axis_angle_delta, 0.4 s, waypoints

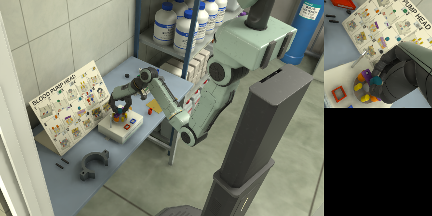R 558 98 132, 4 1 -100, 70 72 3, 18, tips 20 38 148, 31 74 149, 8 76 149, -13 49 75. Base. Camera -391 809 1257, 50 -54 -68, -66 -74 10

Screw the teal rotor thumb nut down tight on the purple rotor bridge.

position: 0.1 0.0 0.2; rotation: 0.03 0.00 -1.00 30.1; gripper: 0.3; thumb: 0.2 2.4 -0.8; index: -0.2 -1.0 -0.3; middle: -0.1 -1.2 -0.5; ring: 0.0 0.1 -0.5
base: 0.0 0.0 0.0
